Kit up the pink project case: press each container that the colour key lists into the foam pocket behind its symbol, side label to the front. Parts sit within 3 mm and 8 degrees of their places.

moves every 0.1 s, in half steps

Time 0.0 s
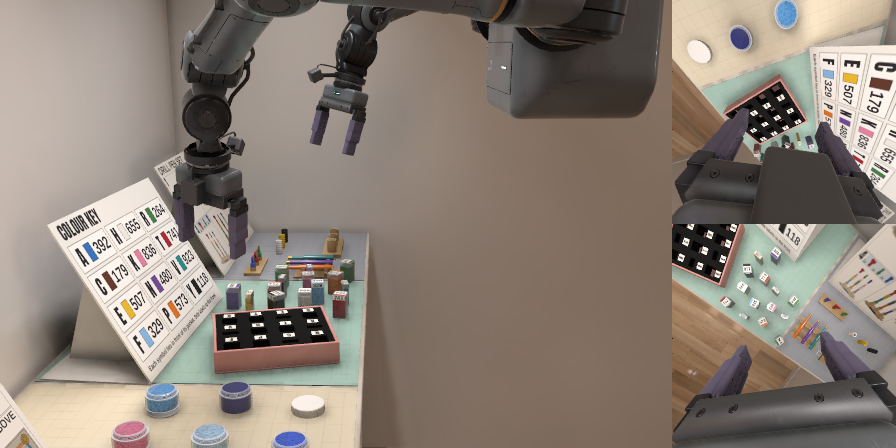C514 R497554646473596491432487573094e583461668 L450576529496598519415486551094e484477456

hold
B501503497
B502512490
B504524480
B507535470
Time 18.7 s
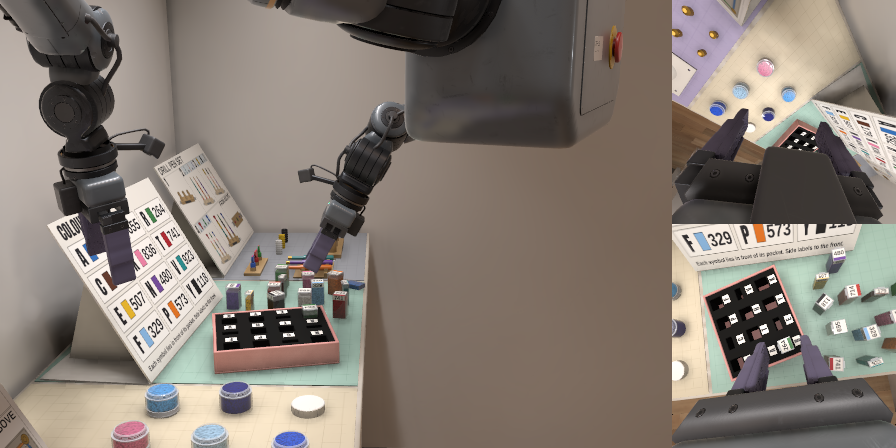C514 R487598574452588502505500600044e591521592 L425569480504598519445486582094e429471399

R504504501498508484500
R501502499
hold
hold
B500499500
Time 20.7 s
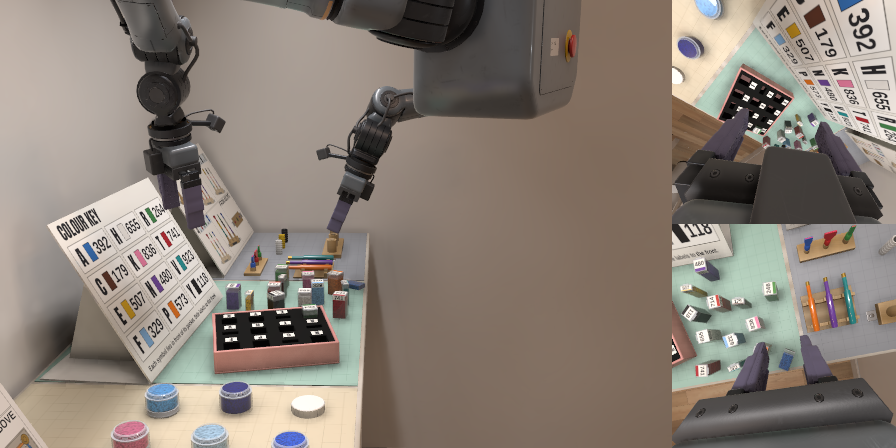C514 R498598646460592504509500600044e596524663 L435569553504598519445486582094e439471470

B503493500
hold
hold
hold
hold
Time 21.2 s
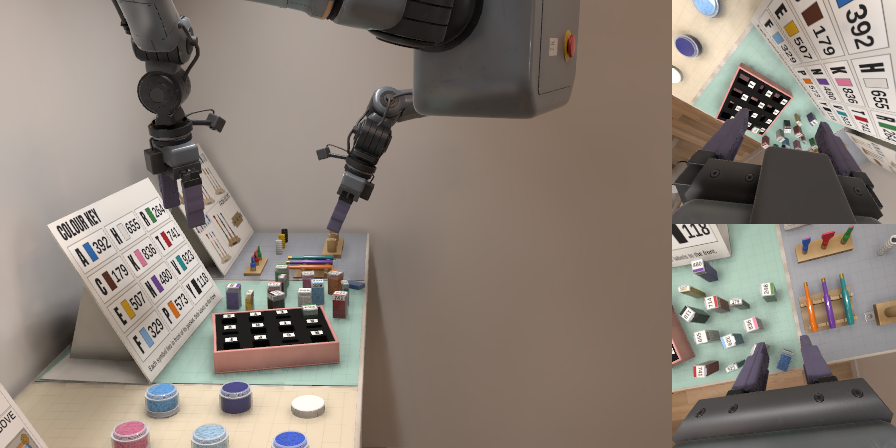C514 R497598647460592504509500600044e596524664 L434569553504598519445486582094e439471472

hold
hold
R503506500498506490500
R506514500497510480500
R506520500497514475500
R511526500495516470500e425510500
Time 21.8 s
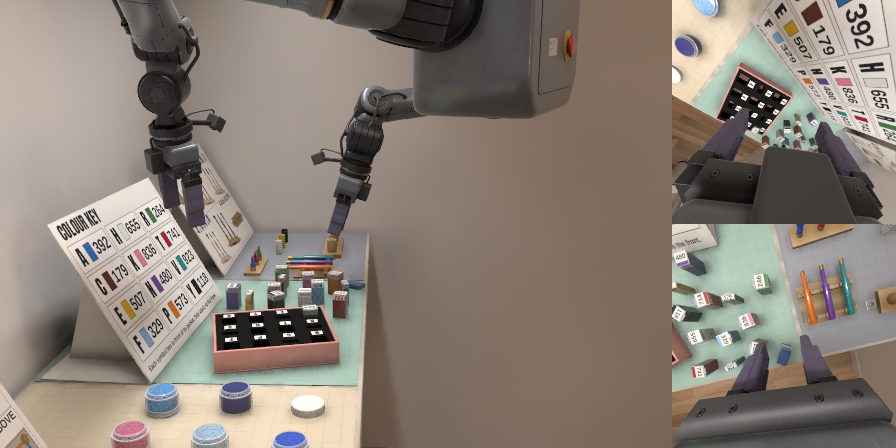C514 R499601647472596504516500599044e589528664 L434569553504598519445486582094e439471472

R510528498492516468500e419496505
R510528501492516468500e421492504
R511528497492518468500e424488501
R513528496492518468500e422476503
R510528496490516468500e422468503
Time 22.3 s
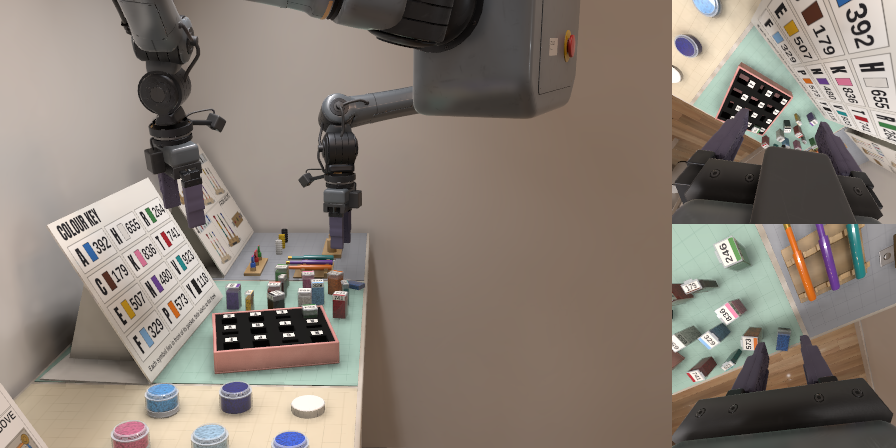C514 R502609646503600499532500595044e567524665 L434569553504598519445486582094e439471472

R508526497488516469500e424466498
R508526497487516470500e426474490
R510526496487516470500e428482483
R508526494485516472500e429486476
R508524494485518472500e426490467
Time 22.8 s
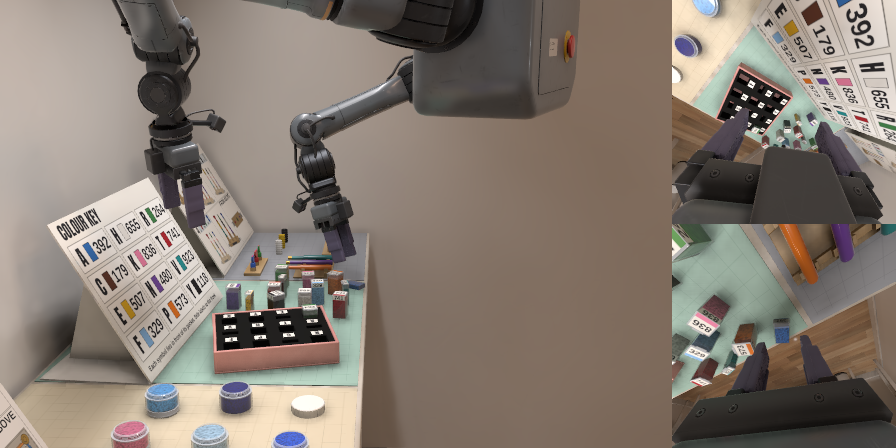C514 R504617645530594484547500588044e547518661 L434569553504598519445486582094e439471472

R508524494484518471500e422496455
R506522494484516473500e417504445
R501514496487510482500e438504449
R499508499493506490500e461504462
hold
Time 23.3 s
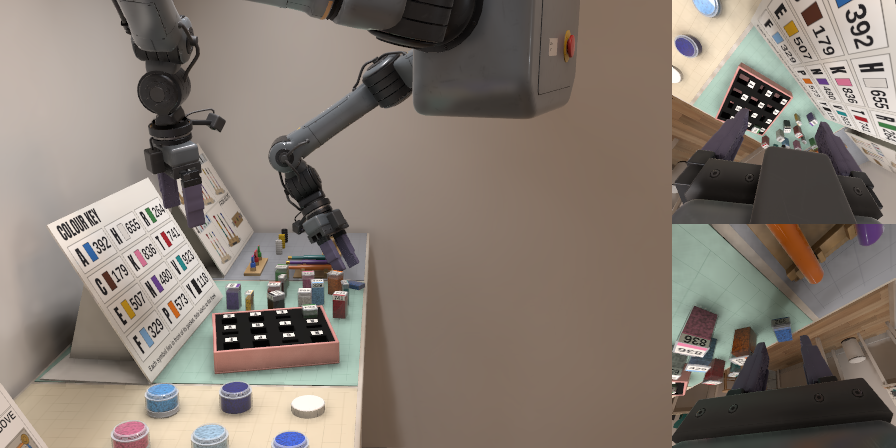C514 R505622644545583468558500582044e528518648 L434569553504598519445486582094e439471472

hold
hold
hold
R501510499
R500520500
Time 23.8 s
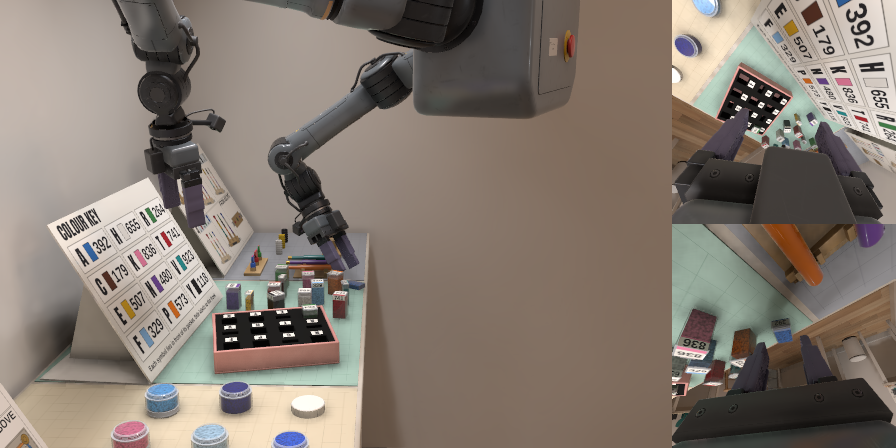C514 R505623644546583468558500581044e528519647 L434569553504598519445486582094e439471472

R500526500
R500526500e483514475
R500524500e486508478
R497516500500500500475e490506485
R500510500e496504493
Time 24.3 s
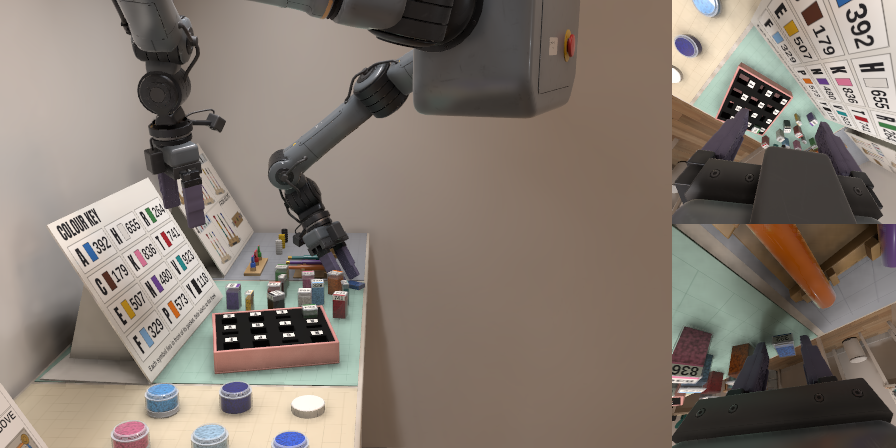C514 R505629644546583468558500581044e524523641 L434569553504598519445486582094e439471472

Re499498499
hold
hold
hold
hold
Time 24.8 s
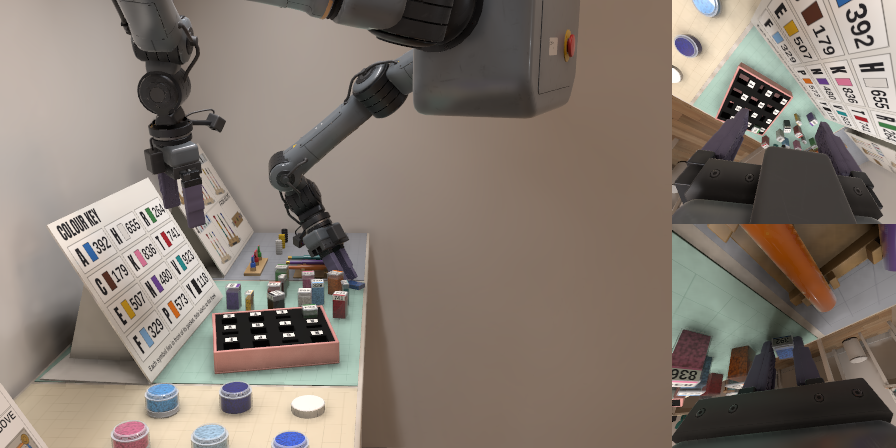C514 R505629644546583468558500581027e523522641 L434569553504598519445486582094e439471472

hold
hold
R500482500503502503490
R499462501504506507500e541448573
R496442507510510513500
R494430500512514517500
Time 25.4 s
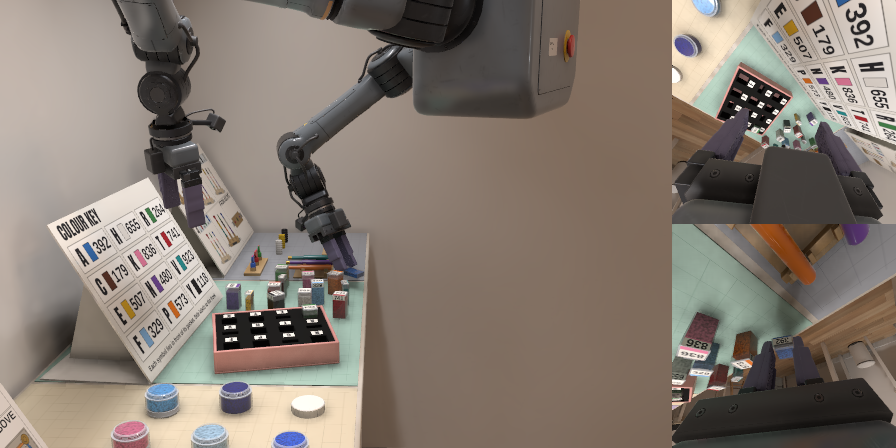C514 R505620644538588471562499578026e532513654 L434569553504598519445486582094e439471472

R492420500514516520500e579424574
R492410500519516521500e577420561
R493414499520518522500e580440550
R496434499520520522500e571458536
R494458500522518521500e554474522
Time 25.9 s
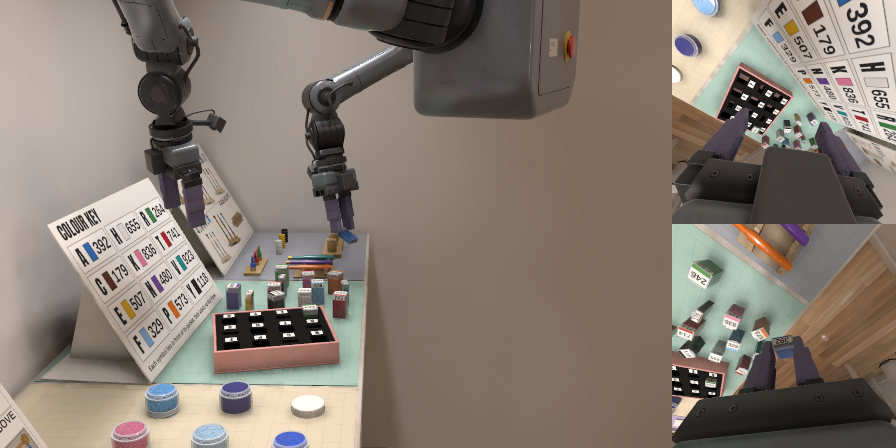C514 R503599645513598484575500566026e554495670 L435569553504598519445486582094e439471472

R492482503523518519500
R492498503524520518500
R494502503524520518500
R496500504527518518500
R494500506529518517500
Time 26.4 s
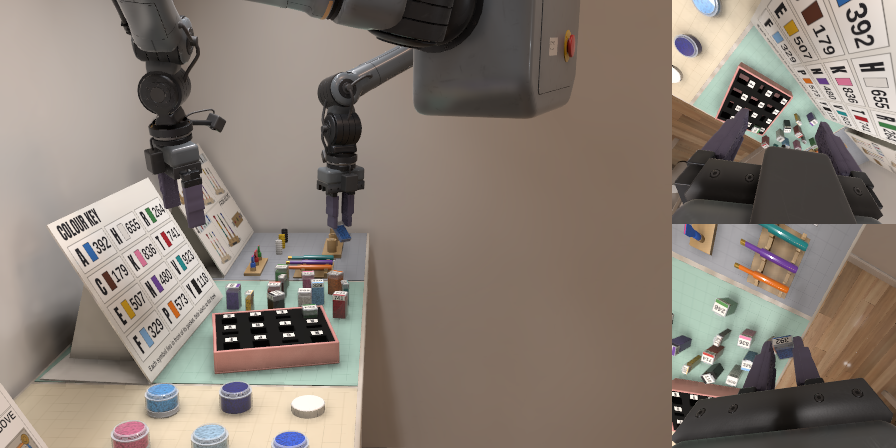C514 R501597646495600508586500551026e561494672 L434569553504598519445486582094e439471472

R494500506527518515500
R497500506527518515500
R497498506527518512500
R497498506524516510500
R497498503516510507500
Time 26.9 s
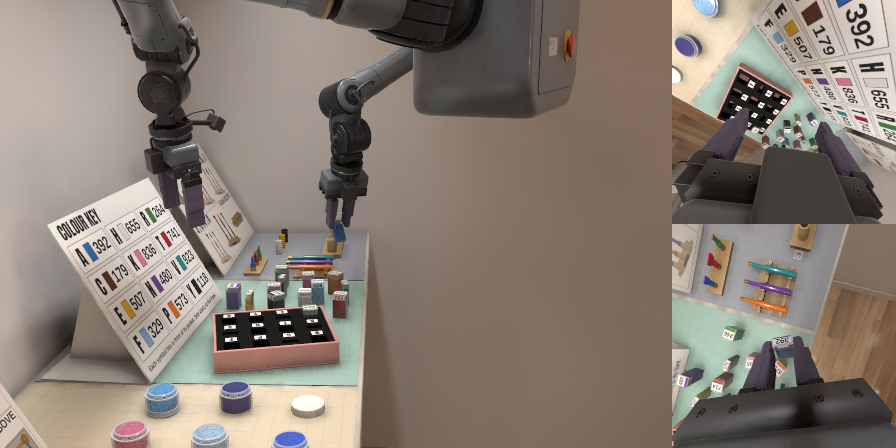C514 R500597647486593533593501536026e555497671 L434569553504598519445486582094e439471472

hold
R501500501503502500500
hold
hold
R500500500 B499502501
